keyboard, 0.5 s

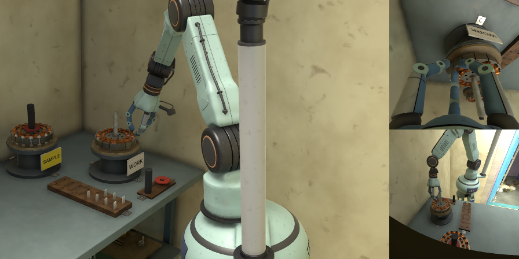R -149 654 1630, -27 96 8, -71 -14 -69, 20, tips 0 -18 146, 15 9 146, -16 11 147. Base. Camera 806, 3 37 93, 100 -7 0

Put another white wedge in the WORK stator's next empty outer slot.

> d3 r30 s37 k1 e17 l2 x1 middle -1 2 -1
